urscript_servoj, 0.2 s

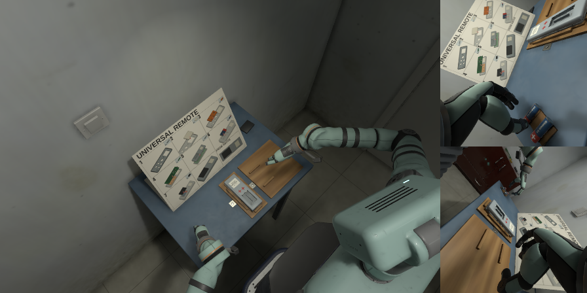R joints 19 62 -30 117 82 -51 -23, 429 -217 87, 31 2 -95, 32 94 12, 31, tips 13 10 91, 13 69 92, 5 37 62. L joints 28 54 -50 127 43 -86 72, 406 189 56, 6 16 -98, -93 36 0, 30, tips 13 -18 105, 18 -61 105, 4 -61 105. Torso joints 271. Base. Camera 165 281 1126, 38 -32 -86, -68 -73 -3
servoj([0.3343, 1.0842, -0.5265, 2.0467, 1.4349, -0.8844, -0.4032]) # right
rq_move(158) # right
set_thumb([0.013, 0.010, 0.091]) # right
set_index([0.013, 0.069, 0.092]) # right
set_middle([0.005, 0.037, 0.062]) # right
servoj([0.4961, 0.9457, -0.8703, 2.2135, 0.7452, -1.5090, 1.2480]) # left
rq_move(159) # left
set_thumb([0.013, -0.018, 0.105]) # left
set_index([0.018, -0.061, 0.105]) # left
set_middle([0.004, -0.061, 0.105]) # left
set_torso([0.271])
set_base([0.000, 0.000, 0.0000])

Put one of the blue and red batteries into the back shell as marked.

set_middle([0.005, 0.037, 0.061]) # right
servoj([0.4901, 0.9378, -0.8769, 2.2008, 0.7276, -1.4958, 1.2424]) # left
rq_move(177) # left
set_thumb([0.013, -0.023, 0.105]) # left
set_index([0.018, -0.057, 0.105]) # left
set_middle([0.004, -0.057, 0.105]) # left
set_base([0.000, 0.000, -0.0003])
